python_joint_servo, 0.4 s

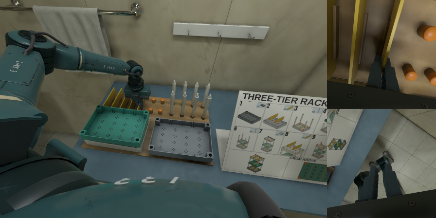R joints 131 72 -121 131 -76 88 -99, 330 -280 253, 1 1 -100, -43 -90 -1, 14. L joints 90 55 -121 81 -83 59 -136, 485 382 33, 0 -2 -100, 35 -94 1, 3. Torso joints 405. Base. Head 29 47. Camera 99 38 553, 60 33 -73, 48 -88 0
right.servo_j([2.278, 1.249, -2.116, 2.285, -1.330, 1.528, -1.720])
right.gripper.move(0.014)
left.servo_j([1.575, 0.965, -2.113, 1.414, -1.457, 1.036, -2.373])
left.gripper.move(0.003)
torso.move(0.405)
base.move(0.000, 0.000, 0.000)
head.move(0.500, 0.819)

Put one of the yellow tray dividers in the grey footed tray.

right.servo_j([2.277, 1.248, -2.116, 2.283, -1.330, 1.527, -1.721])
left.servo_j([1.621, 0.969, -2.092, 1.416, -1.443, 1.100, -2.381])
left.gripper.move(0.000)
head.move(0.498, 0.819)
